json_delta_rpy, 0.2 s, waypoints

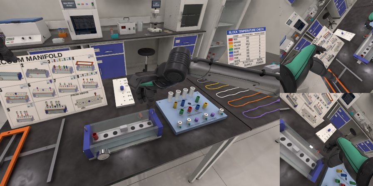R 503 16 950, 0 1 -100, 83 56 0, 23, tips 15 28 124, 23 66 126, 6 66 125, -9 40 66, -21 39 59. L 367 351 1156, 0 0 -100, -100 0 0, 96, tips 15 12 123, 21 -106 124, 4 -106 125, -13 -107 122, -28 -104 102. Base. Head 5 27. Camera 172 7 1257, 79 7 -61, 8 -100 -1

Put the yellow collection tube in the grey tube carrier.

{"right": {"position": {"x": 31.1, "y": -48.5, "z": -4.9}, "rotation": {"roll": -0.5, "pitch": 0.1, "yaw": 6.5}, "grip": 0.25, "thumb": {"thumb_x": 0.1, "thumb_y": -0.9, "thumb_z": 0.0}, "index": {"index_x": 0.0, "index_y": -0.1, "index_z": 0.0}, "middle": {"middle_x": 0.0, "middle_y": 0.6, "middle_z": 0.0}, "ring": {"ring_x": -0.1, "ring_y": -0.2, "ring_z": -0.2}, "little": {"little_x": 0.2, "little_y": -0.1, "little_z": 0.0}}, "left": {"position": {"x": 0.0, "y": 0.1, "z": -0.1}}}
